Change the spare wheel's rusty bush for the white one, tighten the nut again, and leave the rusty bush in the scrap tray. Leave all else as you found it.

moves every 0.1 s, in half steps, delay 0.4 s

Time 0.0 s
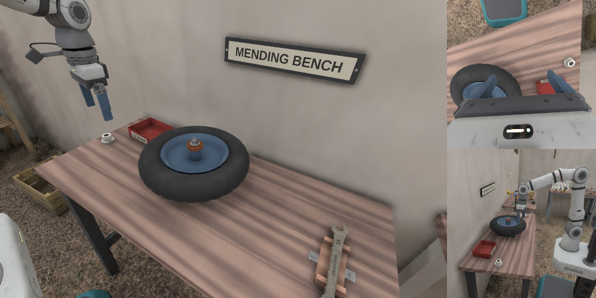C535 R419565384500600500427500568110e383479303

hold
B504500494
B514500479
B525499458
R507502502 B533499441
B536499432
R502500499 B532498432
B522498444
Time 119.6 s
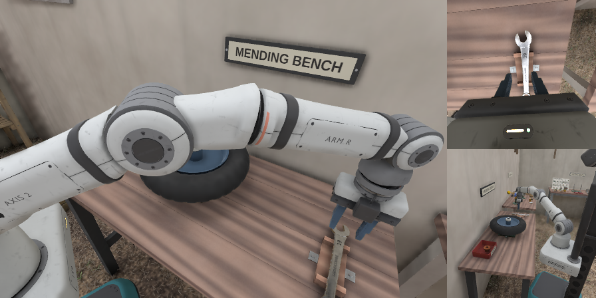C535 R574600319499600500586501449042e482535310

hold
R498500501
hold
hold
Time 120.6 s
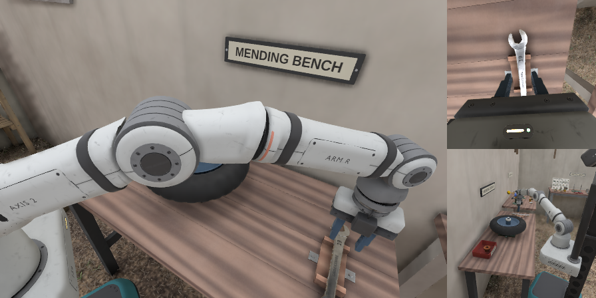C535 R576607318500600500585500448042e484537309

R500532500
R500514500
hold
hold
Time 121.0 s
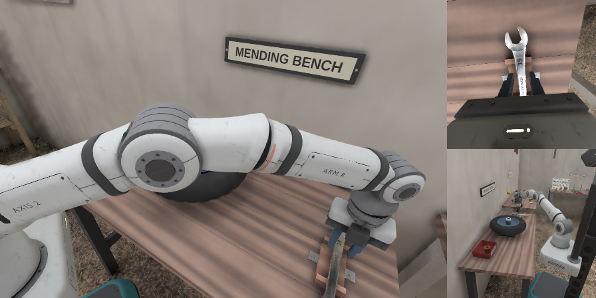C535 R576616318500600500585500447032e485540309

R500500500500500500468
hold
hold
hold
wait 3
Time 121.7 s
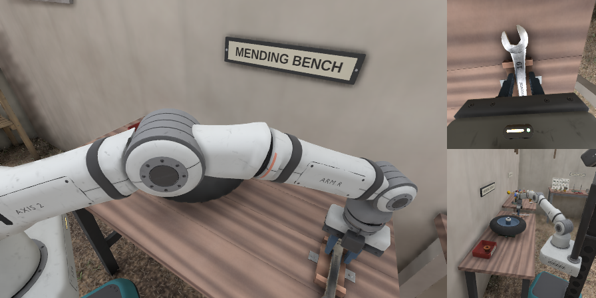C535 R576621318500600500584500446032e486542309

hold
hold
hold
hold
hold
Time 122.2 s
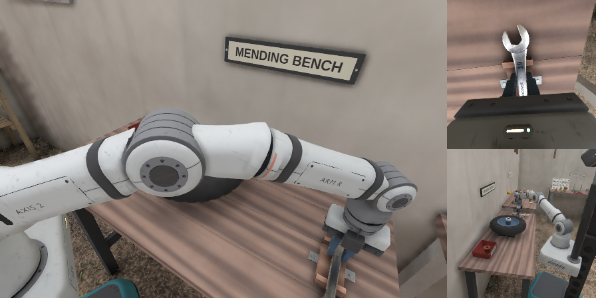C535 R576621318500600500584500446020e486542309

R497476500500498500500
R494450505500496500500
R479422518500484500500
R462408535500472500500
R449400545500464500500
R443400551498460501500
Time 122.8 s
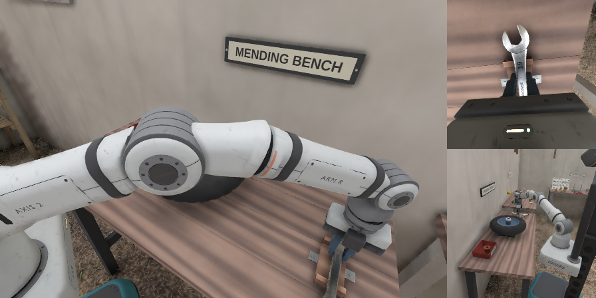C535 R576618318500600500585500447020e485541309

R439404554498456501500
R436408557500454500500
R429416562500450500500
R425428566501444502500
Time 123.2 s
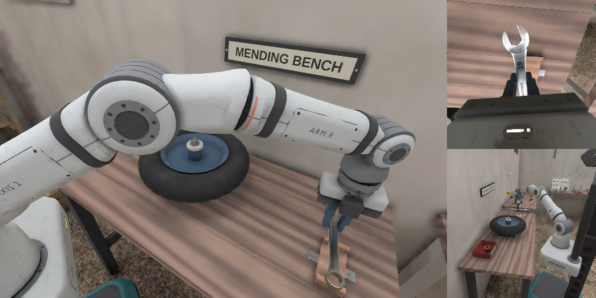C535 R567599325500600500594500466020e478527312

R419450574500440503500
R411470578498436501500
R409486582500434500500
R408494580500434500500
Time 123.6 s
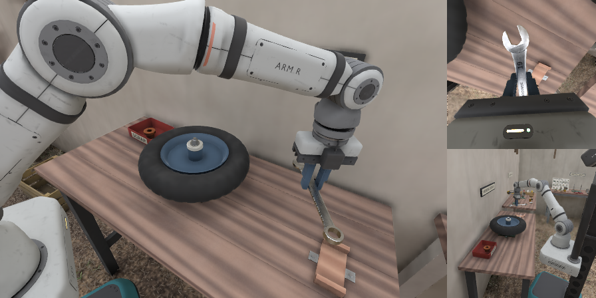C535 R553580338501600500600499501020e465511316

R410502579501434502500
R411506581501436502500
R417506575500440500500
R425506566500446500500
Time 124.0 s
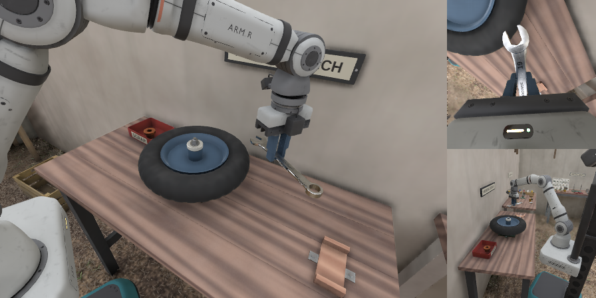C535 R534575354501600500588500547020e451499321

R437510553501454502500
R453518540501466502500
R474524525500482500500
R489526509
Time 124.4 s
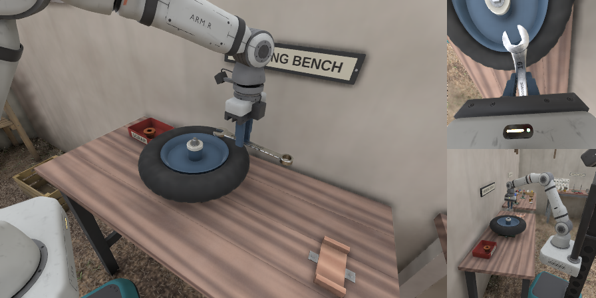C535 R516576371501600500558500582020e439493326

R500518500500498500500
hold
hold
hold
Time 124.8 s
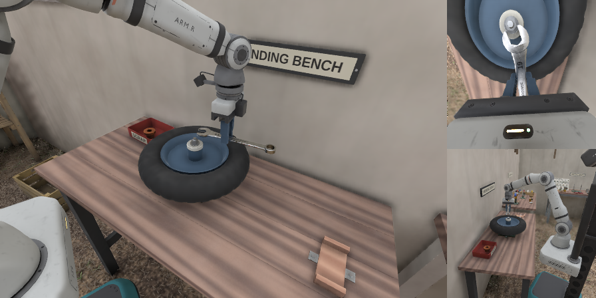C535 R508580378500600500540500592020e435491329

hold
R497512500
R494524500
R494526500
R497520500
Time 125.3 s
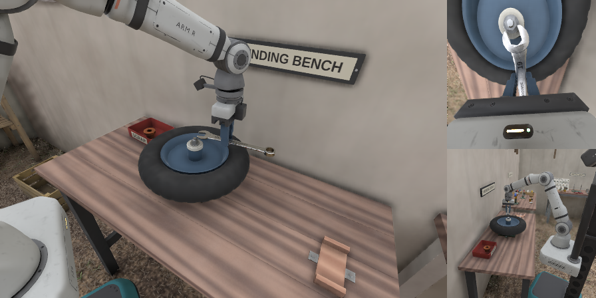C535 R508582378500600500539500592020e435492329

R499512498
hold
hold
hold
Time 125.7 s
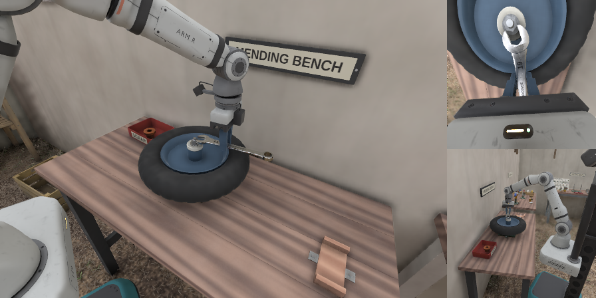C535 R507587378500600500539500592020e436492330

hold
R497498500
R493498501
R488498502
R486498502
R487500500
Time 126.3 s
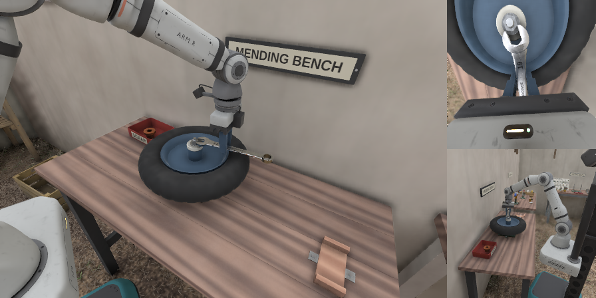C535 R507588378500600500539500592020e436493330

R487500500
R487498500
R488498502500500500500
R488498502
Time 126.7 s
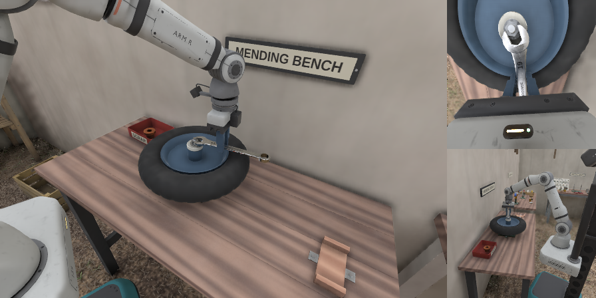C535 R505588378500600500539500592020e435492330

R490498501
hold
hold
R496500498500504503500
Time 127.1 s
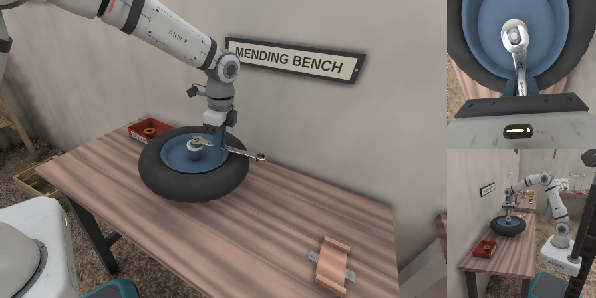C535 R502588378500600500539500592020e433491329

R496500495500508503500
R496498493500512500500
R494498490500518500500
R491498486500526500500
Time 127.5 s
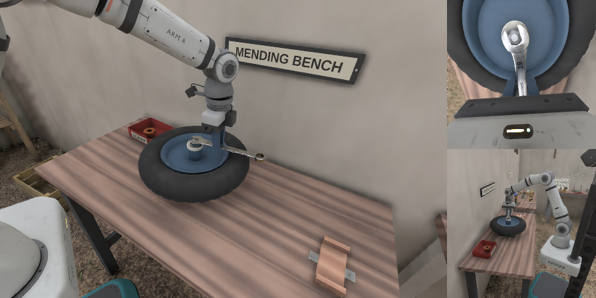C535 R502588378501600500540500592020e432491329

R489498483500530500500
R487498482500532500500
R486500483501532502500
R486500486501528502500
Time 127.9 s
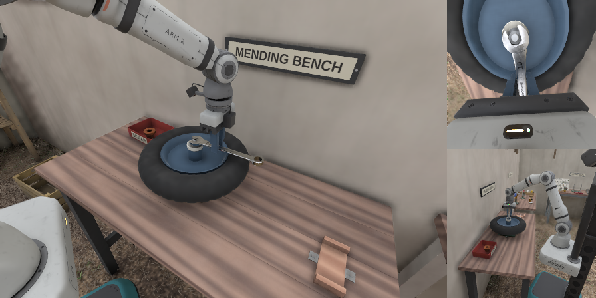C535 R501588376500600500549500587020e432490328

R488498489501524502500
R489498491501520502500
R491498492501516502500
R490498495501514502500
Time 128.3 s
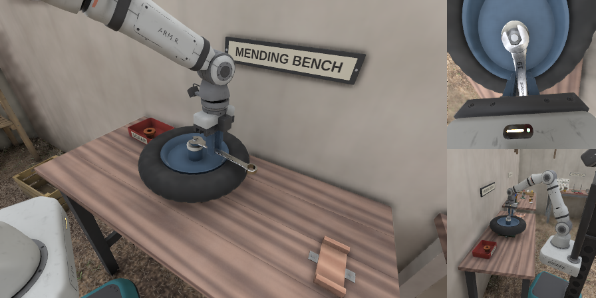C535 R499588373500600500566500575020e430489326

R489500493498516501500
R489502493500516503500
R488502492500516503500
hold
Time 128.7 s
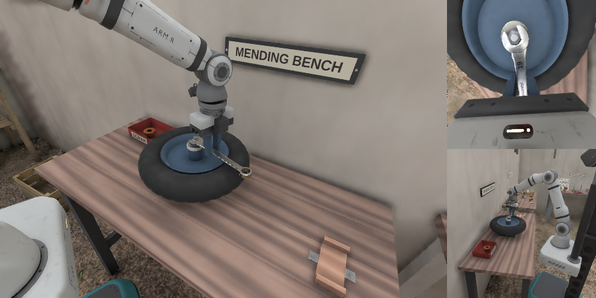C535 R498587372501600500574500568020e428488325

hold
R493502495498504504500
R496502498498496504500
R498502501498490501500
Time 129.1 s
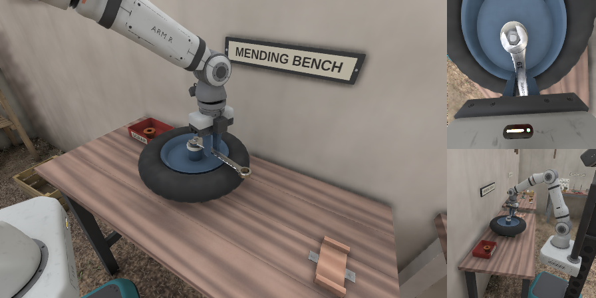C535 R498587372501600501576499565020e428487324

R503500503498488501500
R505500503498490501500
R509500498
R514500491
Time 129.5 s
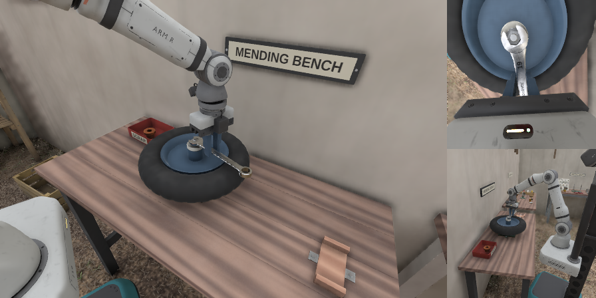C535 R498587372501600500574499568020e428487325

R518498490
R519496489
R521492488
R521480488
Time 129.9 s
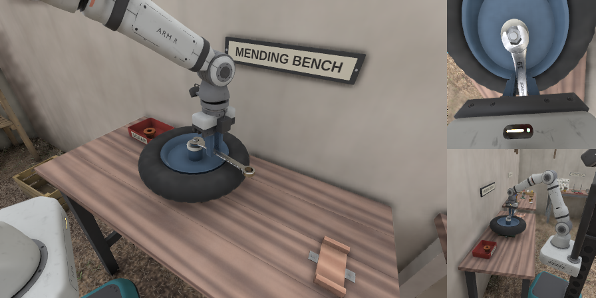C535 R499588372500600500570500571020e430488326

R524466485500504500500
R544464471500518500500
R565470453500532500500
R585482439500544500500
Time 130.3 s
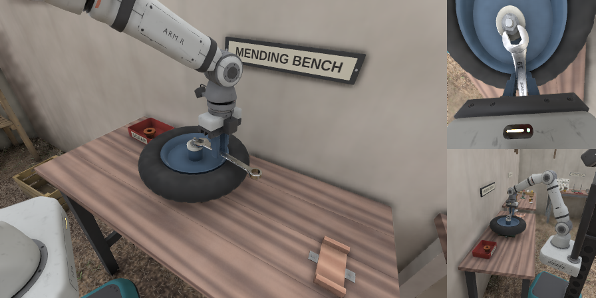C535 R503587369500600500570500571020e432489325

R594486431499552498500
R598492427499554498500
R598496427500554500500
R598500427500554500500
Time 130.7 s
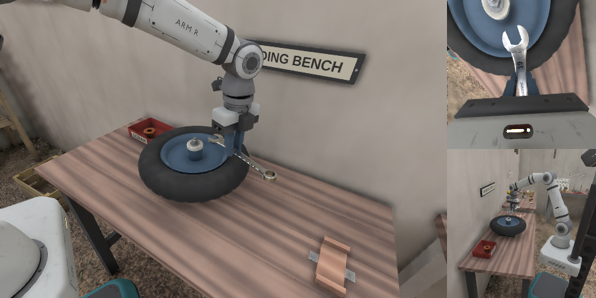C535 R514580362500600500581500559020e435490323

R597506429499554498500
R594524431499552498500
R589544435499550498500
R583564440499546498500
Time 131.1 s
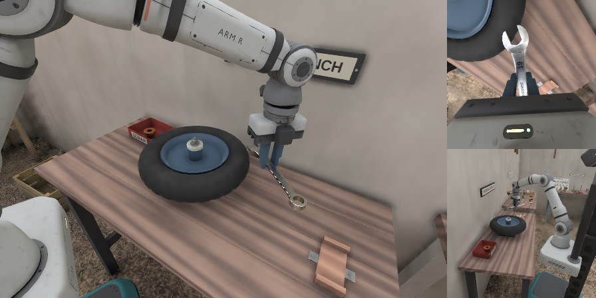C535 R535578347499600500597501523020e448497320

R575574447500542497500
R568584450500538497500
R564588451499536498500
R559588458500532500500
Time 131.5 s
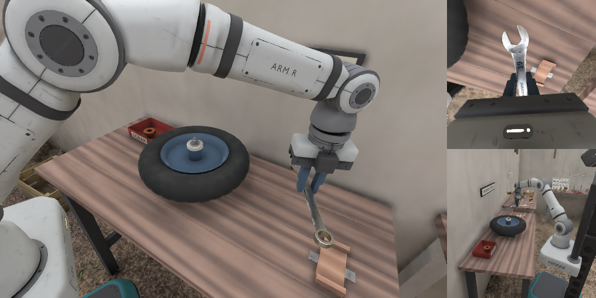C535 R555585333499600500599501485020e463509315

R551584462500528500500
R533572474500518497500
R517560489500510497500
R503542497
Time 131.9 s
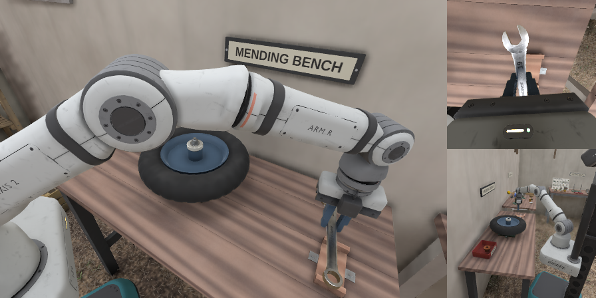C535 R569603322500600499591500458020e477525312

R500532500
R500516500
hold
hold
